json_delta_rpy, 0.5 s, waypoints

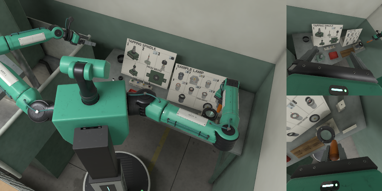R 167 -731 1089, -4 3 -100, -76 -65 1, 25. L 563 43 1346, 23 -78 -58, -85 -45 27, 110. Base. Camera -562 -188 2283, 59 -5 -81, -9 -100 -1

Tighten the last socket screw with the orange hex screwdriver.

{"right": {"position": {"x": 0.7, "y": 0.0, "z": -0.6}, "rotation": {"roll": 0.3, "pitch": -0.4, "yaw": 62.7}, "grip": 0.00}, "left": {"position": {"x": -0.5, "y": -0.1, "z": -1.0}, "rotation": {"roll": -0.1, "pitch": -0.1, "yaw": 0.0}}, "base": {"forward": -0.1, "left": 0.0, "turn_left": 0.0}}
